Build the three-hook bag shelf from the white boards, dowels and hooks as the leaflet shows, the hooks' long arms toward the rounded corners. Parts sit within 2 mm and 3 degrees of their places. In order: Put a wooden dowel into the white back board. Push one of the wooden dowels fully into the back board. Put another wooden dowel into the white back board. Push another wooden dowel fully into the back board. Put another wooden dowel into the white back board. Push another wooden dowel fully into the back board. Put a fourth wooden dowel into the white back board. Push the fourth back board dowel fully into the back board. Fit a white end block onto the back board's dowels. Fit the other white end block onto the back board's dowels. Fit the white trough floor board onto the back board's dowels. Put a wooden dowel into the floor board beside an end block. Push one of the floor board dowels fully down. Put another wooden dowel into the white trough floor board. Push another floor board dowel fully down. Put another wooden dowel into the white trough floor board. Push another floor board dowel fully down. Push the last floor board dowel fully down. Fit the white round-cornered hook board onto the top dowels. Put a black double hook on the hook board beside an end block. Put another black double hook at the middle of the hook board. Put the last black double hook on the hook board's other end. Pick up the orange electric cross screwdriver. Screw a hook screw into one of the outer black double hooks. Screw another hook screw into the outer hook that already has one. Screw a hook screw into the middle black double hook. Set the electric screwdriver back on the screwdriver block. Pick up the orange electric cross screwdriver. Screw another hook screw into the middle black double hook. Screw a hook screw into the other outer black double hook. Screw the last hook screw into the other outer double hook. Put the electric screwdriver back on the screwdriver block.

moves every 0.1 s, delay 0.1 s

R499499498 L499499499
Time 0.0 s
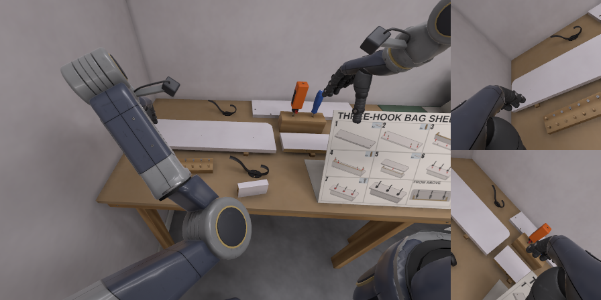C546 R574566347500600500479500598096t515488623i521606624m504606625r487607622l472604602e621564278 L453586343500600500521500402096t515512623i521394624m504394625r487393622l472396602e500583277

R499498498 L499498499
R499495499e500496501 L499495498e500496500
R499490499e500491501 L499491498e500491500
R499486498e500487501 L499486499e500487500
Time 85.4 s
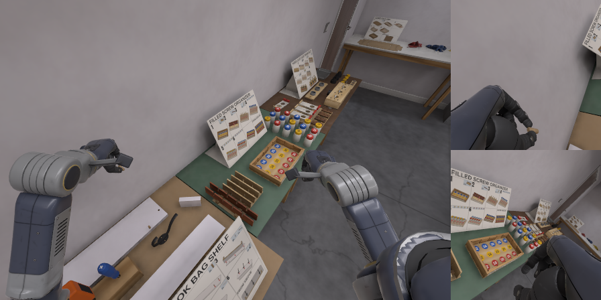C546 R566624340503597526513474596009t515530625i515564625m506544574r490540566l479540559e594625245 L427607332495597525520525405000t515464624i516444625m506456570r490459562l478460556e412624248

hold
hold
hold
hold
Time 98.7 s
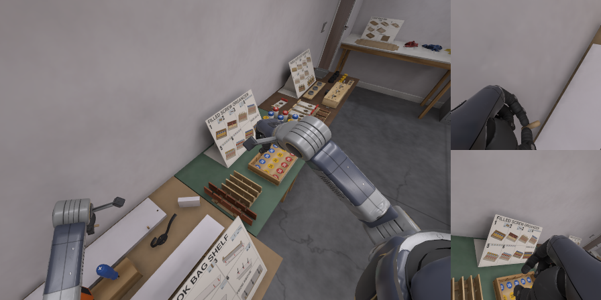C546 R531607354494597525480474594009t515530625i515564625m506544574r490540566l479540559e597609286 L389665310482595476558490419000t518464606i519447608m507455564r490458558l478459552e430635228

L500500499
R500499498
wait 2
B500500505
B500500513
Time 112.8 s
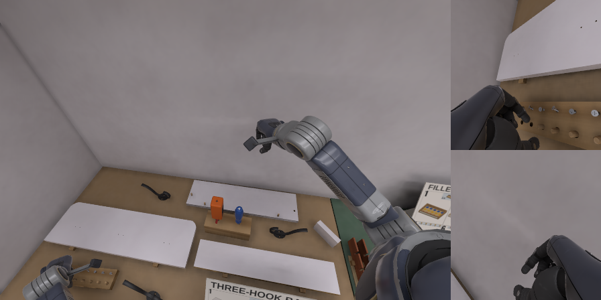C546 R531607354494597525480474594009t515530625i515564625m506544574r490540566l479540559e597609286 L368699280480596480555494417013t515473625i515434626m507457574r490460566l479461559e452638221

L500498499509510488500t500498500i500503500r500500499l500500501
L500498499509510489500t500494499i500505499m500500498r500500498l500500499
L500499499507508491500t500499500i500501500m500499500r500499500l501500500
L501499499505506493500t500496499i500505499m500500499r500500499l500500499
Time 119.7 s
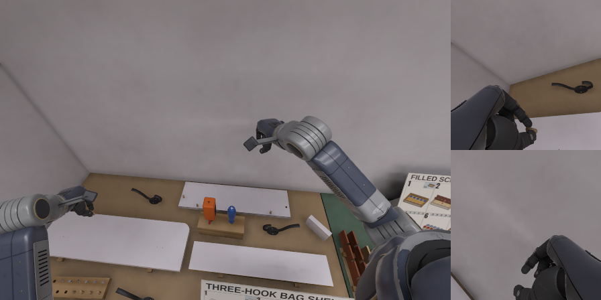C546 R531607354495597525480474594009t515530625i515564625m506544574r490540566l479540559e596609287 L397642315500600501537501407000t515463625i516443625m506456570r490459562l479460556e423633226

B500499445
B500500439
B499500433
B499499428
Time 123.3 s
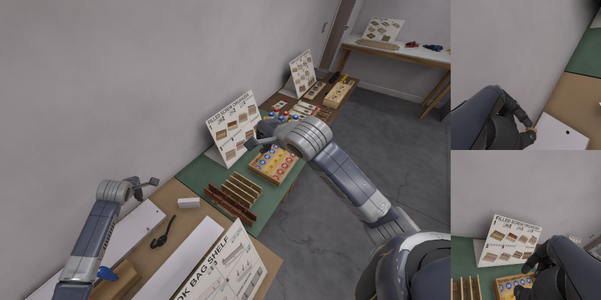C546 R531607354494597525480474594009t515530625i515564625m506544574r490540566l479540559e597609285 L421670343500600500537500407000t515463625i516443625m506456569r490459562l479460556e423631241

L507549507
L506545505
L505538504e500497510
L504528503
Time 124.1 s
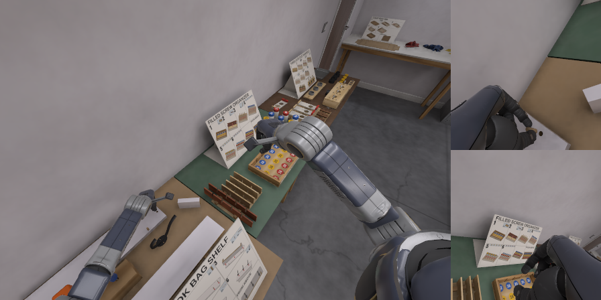C546 R531607353494597525480474594009t515530625i515564625m506544574r490540566l479540559e597609285 L425698348500600500538500407000t515463625i516443625m506456569r490459562l479460556e425630246

hold
hold
hold
L499499499
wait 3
L501503498
L502507498
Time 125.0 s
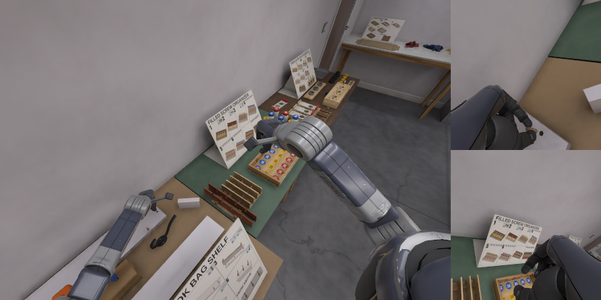C546 R531607353494597525480474594009t515530625i515564625m506544574r490540566l479540559e597609285 L424698348500600500538500407000t515463625i516443625m506456569r490459562l479460556e425630246

L502508498
L501506499
L500505499
L499504499
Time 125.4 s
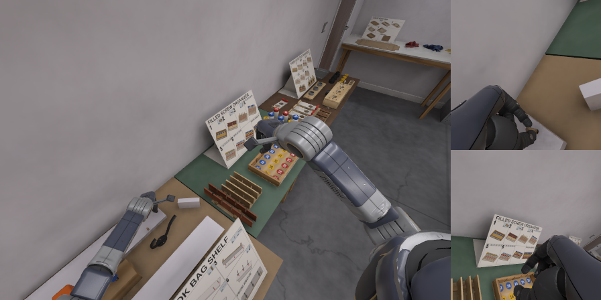C546 R531607353494597525480474594009t515530625i515564625m506544574r490540566l479540559e597609285 L425701347500600500538500407000t515463625i516443625m506456569r490459562l479460556e426630246

L500502499
hold
L500500498
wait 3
Lt500499500i500501500
Lt499500500i500501500
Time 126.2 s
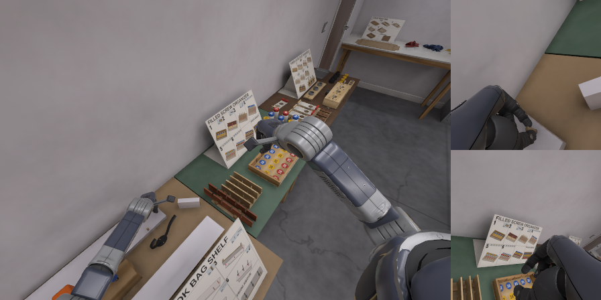C546 R531607353494597525480474594009t515530625i515564625m506544574r490540566l479540559e597609285 L425702347500600500538500407000t515462625i516443625m506456569r490459562l479460556e426630247

Lt500502500i500499500
Lt500503500i500497500
Lt500504500i499496500
Lt500507500i499493500m500500501r500500501l500500501
Li499495500m500500502r500500502l500500502
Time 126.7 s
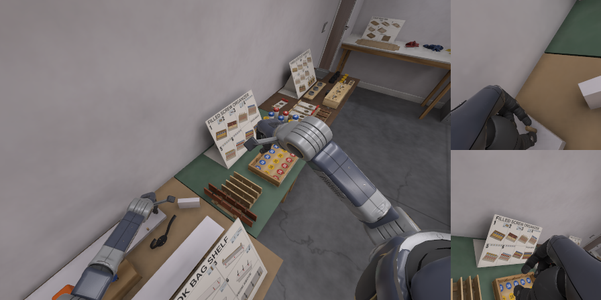C546 R531607353494597525480474594009t515530625i515564625m506544574r490540566l479540559e597609285 L425702347500600500538500407003t515466625i516440625m506456569r490459562l479460556e426630247

Li500497500r500501503
Lm500500502r500500502
Lm500500502r500500502l500500501
Lm500500502
Lm500500502
Ll500501501
L500498499
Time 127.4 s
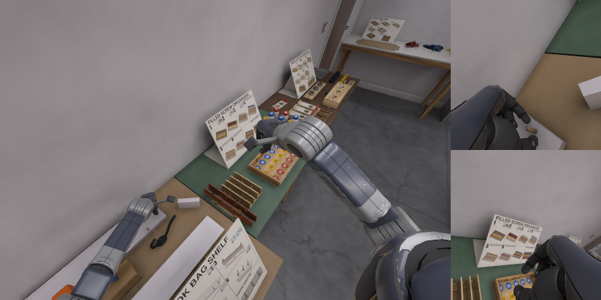C546 R531607353494597525480474594009t515530625i515564625m506544574r490540566l479540559e597609285 L425702347500600500538500407010t515471625i516436625m506456573r490459565l478460558e426630247

L500493499
L499486500
L497486503l501500500
L495492510
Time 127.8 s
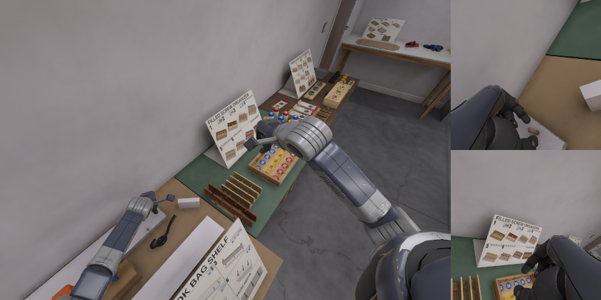C546 R531607353494597525480474594009t515530625i515564625m506544574r490540566l479540559e597609285 L425699347500600500538500407010t515471625i516436625m506456574r490459566l478461559e426630246

L495501511
L497507505
L499509500
L500509498
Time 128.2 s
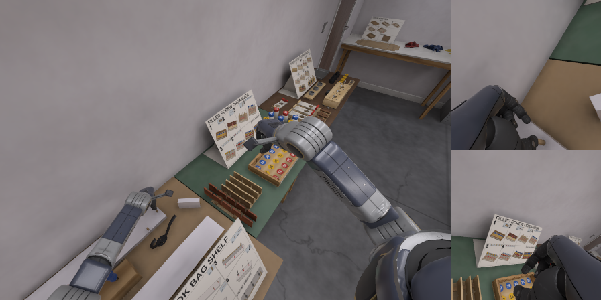C546 R531607353494597525480474594009t515530625i515564625m506544574r490540566l479540559e597609285 L423699351500600500538500407010t515471625i516436625m506456574r490459566l479461559e425628250

L500512497
L500515498
L499515498t502500500
hold
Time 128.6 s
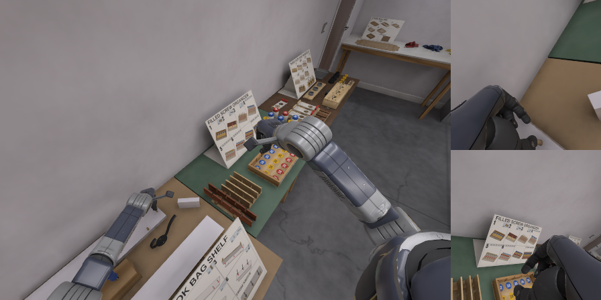C546 R531607354494597526480474594009t515530625i515564625m506544574r490540566l479540559e596609286 L423701353500600500538500407010t513471624i516436625m506456574r490459566l479461559e425628253

Lt503499500
Lt504499501
Lt504498501
Rt500499500i500502501m500500501 Lt505498501
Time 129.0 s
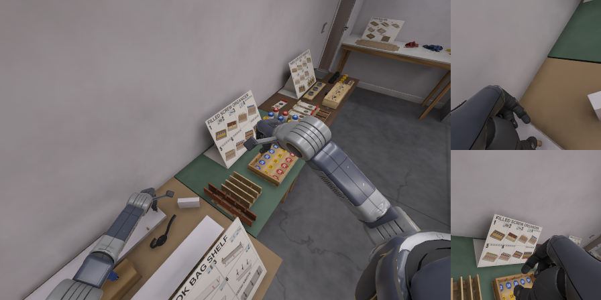C546 R531608354494597525480474594009t515530625i515564625m506544574r490540566l479540559e596609287 L423701353500600500537500407011t513472624i516436625m506456574r490459566l479461559e424628254

Rt500490502i500512503m499501510 Lt505497501
Rt500475502i502526502m498511533
Rt500465499i505534499m498541547
Rt500468497i507529497m500555540 Lt505497500
Ri507517496m502549518
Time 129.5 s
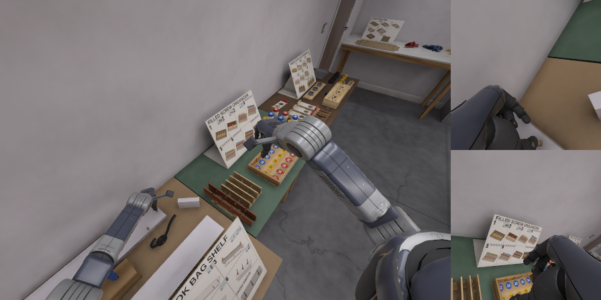C546 R531607354494597525480474594049t515508627i517589628m504554607r490540566l479540559e596609287 L423701353500600500537500407010t514471625i516436625m506456574r490459566l479461559e424628254

Rm502528503 Lt506497500
Rm501512499
hold
Lt506496500
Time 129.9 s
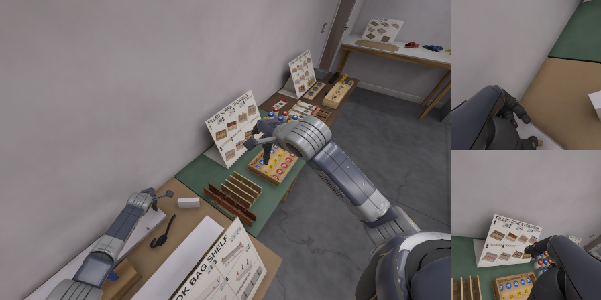C546 R531607354494597525480474594096t515489623i524602626m506605626r490540566l479540559e596609287 L423701353500600500537500407010t514471625i516436625m506456574r490459566l479461559e424628254

hold
hold
L500500497
L500486496
L501468495503501501500e496505483
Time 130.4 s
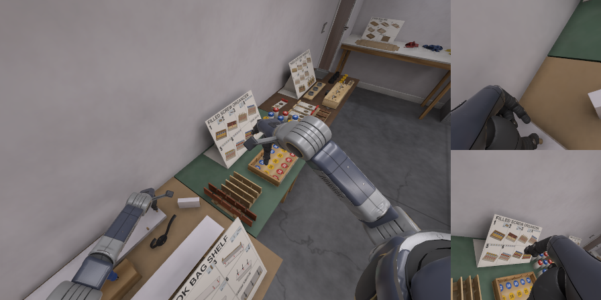C546 R531607354494597525480474594096t515488623i524602626m506606625r490540566l479540559e597609286 L423700352500600499538499407007t519468625i516436625m506456574r490459566l479461559e425628253

L501454490504502501500t498501500
L503449485504503501500t496503500
L503446484504503501500t496503500
L503446485504503501500t497502500
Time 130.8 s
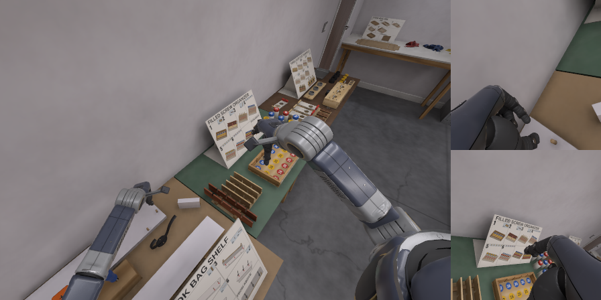C546 R531607353494597525480474594096t515488623i524602626m506606625r490540566l479540559e597609285 L424681348499600505535505406008t517469625i516436625m506456574r490459566l479461559e425631243

L502447487504503501500e499502489
L502448487504503501500e496500493
L502447487504503501500
L503446486504503501500
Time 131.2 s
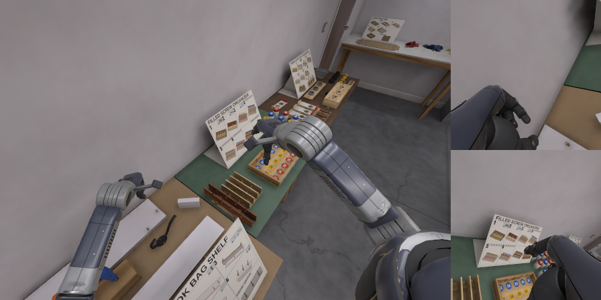C546 R531607354494597525480474594096t515488623i524602626m506606625r490540566l479540559e597609285 L425658342497599512531512406009t515471625i516436625m506456574r490459566l479461559e425632237

L503446485503504501500
L503446485503504501500
L502446486504503501500e483491511
L502447487504503501500e480488514
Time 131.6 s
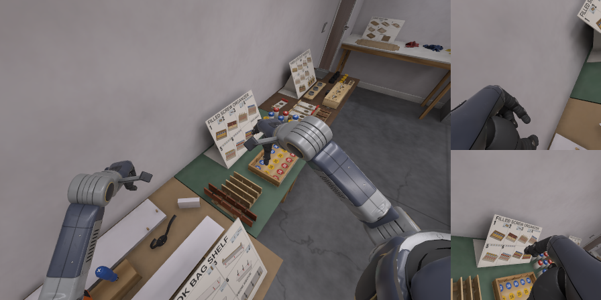C546 R531607354494597525480474594096t515488623i524602626m506606625r490540566l479540559e597609286 L426634337496598518526518405009t515471625i516436625m506456574r490459566l479461559e422631238

L502448487504503501500e479485517
L503453488503503501500
L503461489503503501500
L502473492
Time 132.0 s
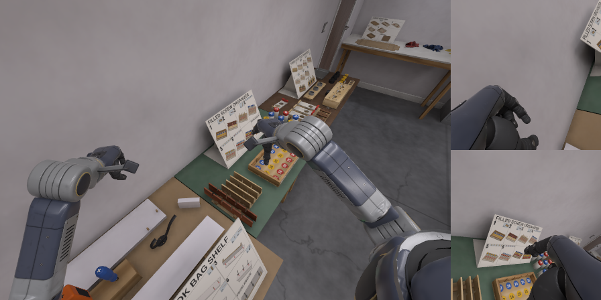C546 R531607354494597525480474594096t515488623i524602626m506606625r490540566l479540559e597609285 L427613332495597524521524405009t515471625i516436625m506456574r490459566l479461559e414626244

L501484495501501500500
L501493498
hold
hold
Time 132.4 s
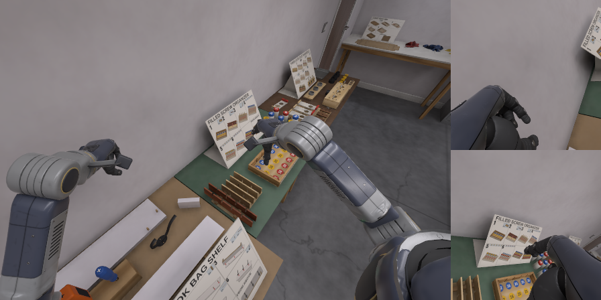C546 R531607354494597525480474594096t515488623i524602626m506606625r490540566l479540559e597609285 L428607331495597525520526405009t515471625i516436625m506456574r490459566l479461559e411622247

hold
L499499498
hold
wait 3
L501500499
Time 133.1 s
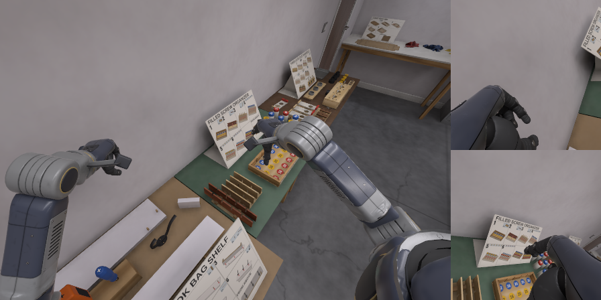C546 R531607354494597525480474594096t515488623i524602626m506606625r490540566l479540559e597609285 L427607331495597525520526405009t515471625i516436625m506456574r490459566l479461559e411622247

hold
hold
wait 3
R513499493500503500500
R527499488500506500500
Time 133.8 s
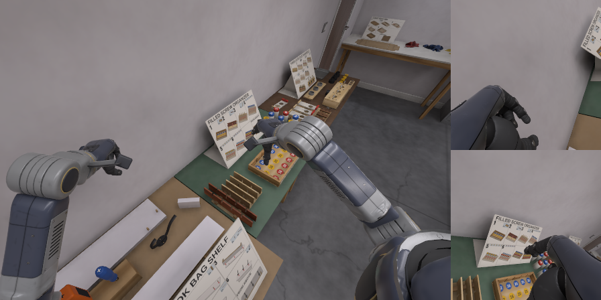C546 R532607353495597525480474595096t515488623i524602626m506606625r490540566l479540559e597609285 L428607331495597525520526405009t515471625i516436625m506456574r490459566l479461559e411622247

R538499483500509500500
R546501479500510500500e512510464
R548507479500511500500e508514456
R544516481500512500500e499519452
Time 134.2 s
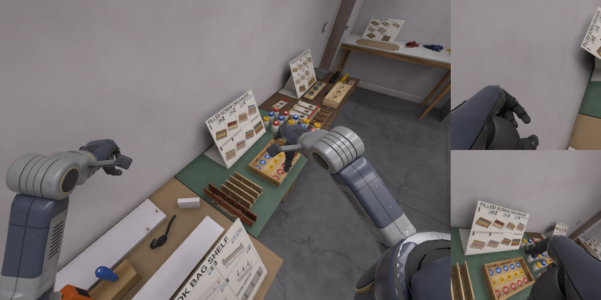C546 R550608346498597526494474596096t515488623i524602626m506606625r490540566l479540559e602613273 L428607331495597525520526405009t515471625i516436625m506456574r490459566l479461559e411623247

R536528484500512500500e487525450
R528535487500511499500e478527452
R520530491500508499500e477520462
R513521493500506500500
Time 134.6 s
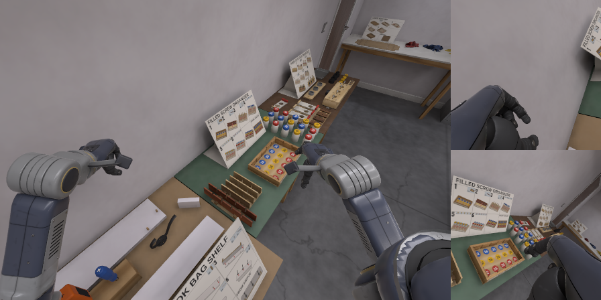C546 R564620341502596526510474596096t515488623i524602626m506606625r490540566l479540559e596624251 L427607331495597525520526405009t515471625i516436625m506456574r490459566l479461559e411622248

R506511496
R502503498
hold
hold
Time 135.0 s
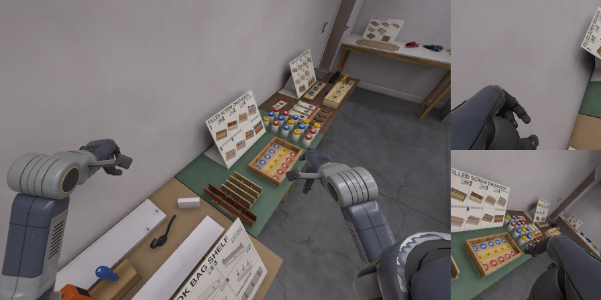C546 R567625340503596526514474595096t515488623i524602626m506606625r490540566l479540559e591627244 L428607331495597525520526405009t515471625i516436625m506456574r490459566l479461559e411622247

hold
hold
hold
Re514492502
Re525483502
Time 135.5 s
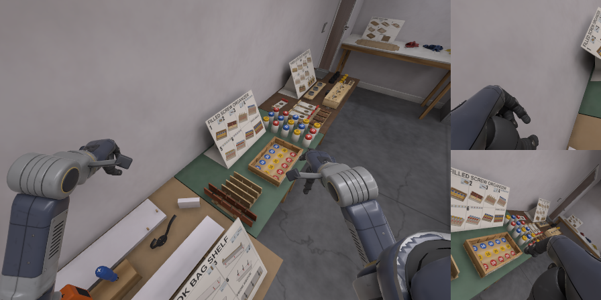C546 R567624340503596526514474596096t515488623i524602626m506606625r490540566l479540559e592627244 L428607331495597525520526405009t515471625i516436625m506456574r490459566l479461559e411622247

Re528479502
R501500499500500500500e527477503
Re526476504
Re523477504
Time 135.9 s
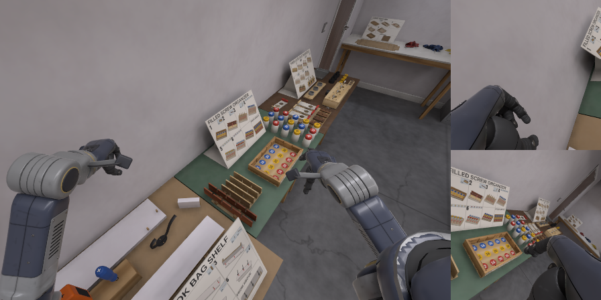C546 R567625340503597526514474596096t515488623i524602626m506606625r490540566l479540559e603619244 L427607331495597525520526405009t515471625i516436625m506456574r490459566l479461559e411622247

R499499498
hold
hold
hold
hold
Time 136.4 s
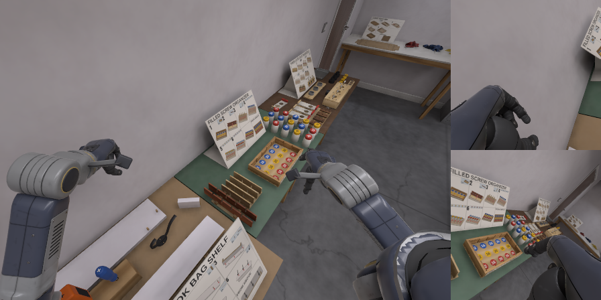C546 R567624339503597526514474596096t515488623i524602626m506606625r490540566l479540559e609613245 L428607331495597525520526405009t515471625i516436625m506456574r490459566l479461559e411622247

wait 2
B500500502
B500500508
B501500518
B502500527
B502501536
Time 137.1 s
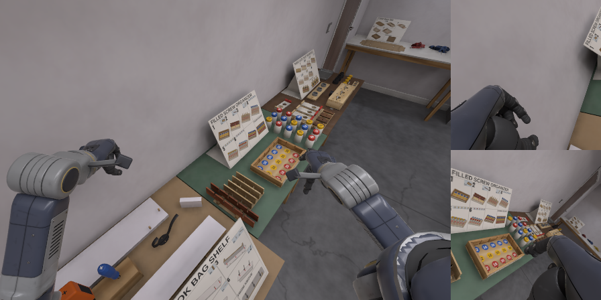C546 R567624339503597526514474596096t515488623i524602626m506606625r490540566l479540559e608613245 L427607331495597525520526405009t515471625i516436625m506456574r490459566l479461559e410622248

B502501544
B503500552
B504500559
B504501565
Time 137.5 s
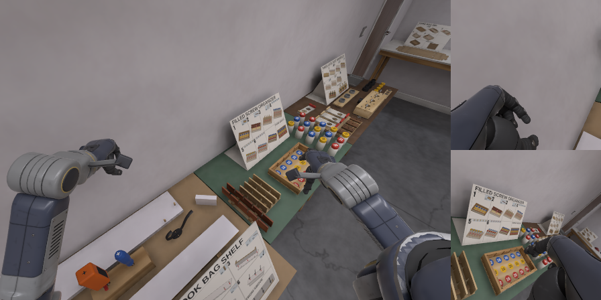C546 R567624339503597526514474596096t515488623i524602626m506606625r490540566l479540559e609613245 L428607331495597525520526405009t515471625i516436625m506456574r490459566l479461559e411622247

B503501570
B504501574
B504501578
B504501580
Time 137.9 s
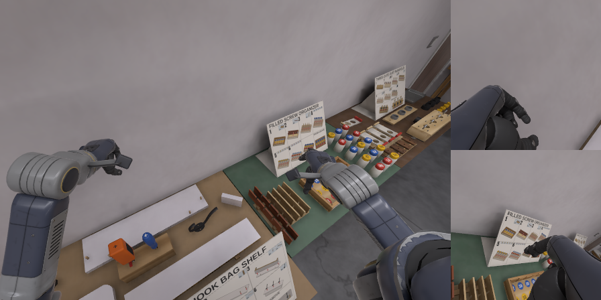C546 R567625339503597526514474596096t515488623i524602626m506606625r490540566l479540559e608613245 L427607331495597525520526405009t515471625i516436625m506456574r490459566l479461559e411622247

B504501581
B505501580
B505501579
B504501577
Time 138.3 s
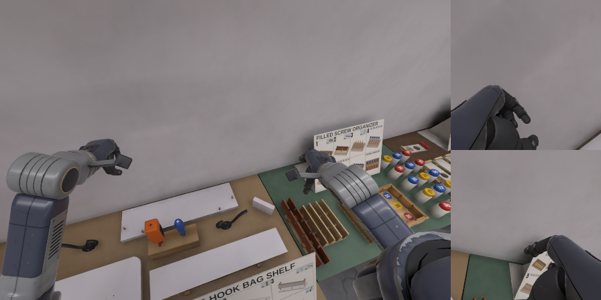C546 R567624339503597526514474596096t515488623i524602626m506606625r490540566l479540559e609613245 L427607331495597525520526405009t515471625i516436625m506456574r490459566l479461559e411622247

B504501574
B504501569
B503501563
B503501557
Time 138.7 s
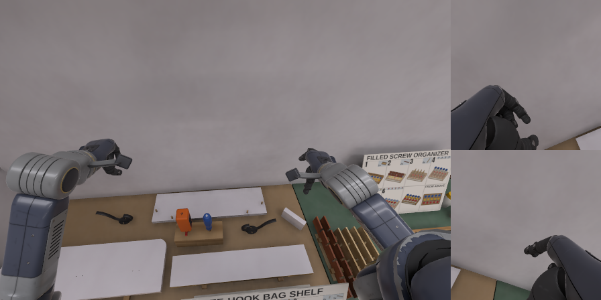C546 R567624339503597526514474596096t515488623i524602626m506606625r490540566l479540559e609613245 L428607331495597525520526405009t515471625i516436625m506456574r490459566l479461559e411622247

B503500551
B502500543
B501500534
B501500525
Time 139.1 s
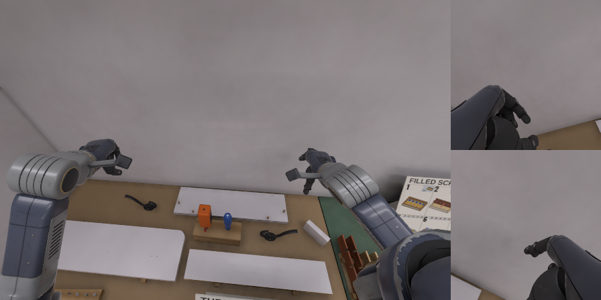C546 R567624339503597526513474596096t515488623i524602626m506606625r490540566l479540559e609613245 L428607331495597525520526405009t515471625i516436625m506456574r490459566l479461559e411622247

L500499498 B501500516
hold
hold
hold
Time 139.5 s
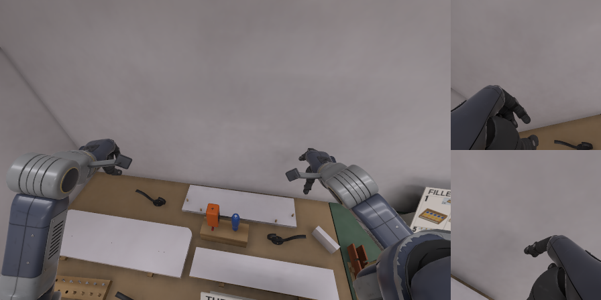C546 R567624339503597526514474596096t515488623i524602626m506606625r490540566l479540559e609613245 L427607331495597525520526405009t515471625i516436625m506456574r490459566l479461559e411622247

hold
hold
hold
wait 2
R504509497497503498500t500506501i500500499m500498500
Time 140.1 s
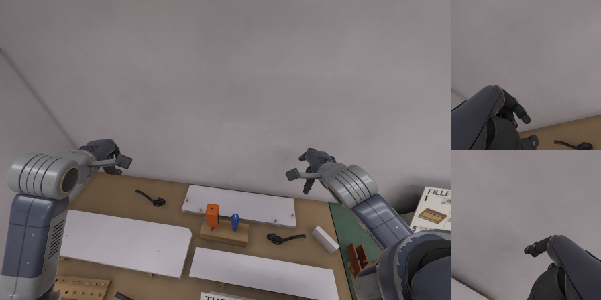C546 R567624339503597526514474596096t515488623i524602626m506606625r490540566l479540559e609613245 L427607331495597525520526405009t515471625i516436625m506456574r490459566l479461559e411622247

R509519494494507495500t500515501i500492500m500489500
R512527493492510492500t500516501i500491500m500488500
R514532492491512491500t500513500m500488500
R516535491490513491500t500513500i500493499m500488500
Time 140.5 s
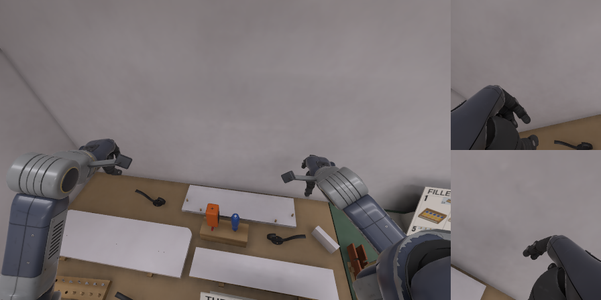C546 R571632338512598518521480596080t515501624i524594627m506597625r490540566l479540559e607615246 L427607331495597525520526405009t515471625i516436625m506456574r490459566l479461559e411622248

R516535491490513490500t500514500i500491499m500488500e494505511
R516535492490513490500t500508500i500490500m500488500e494505513
R516535492490513491500t500505500i500489500m500488500e492507514
R516535491490513491500t500502500i500495500m500495500e491507513
